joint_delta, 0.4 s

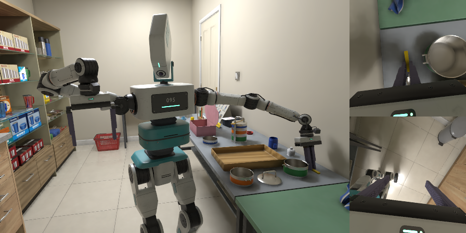R joints 2 111 21 115 -61 101 -149, 324 -391 312, 0 0 -100, 0 -100 0, 128. L joints 74 70 -96 41 -63 60 -50, 485 668 15, 30 -8 -95, -24 -97 0, 11. Torso joints 341. Base. Camera 1135 -445 558, -88 42 -22, 43 90 -3

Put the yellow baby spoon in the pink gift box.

L585537507554430566550495 B500500500
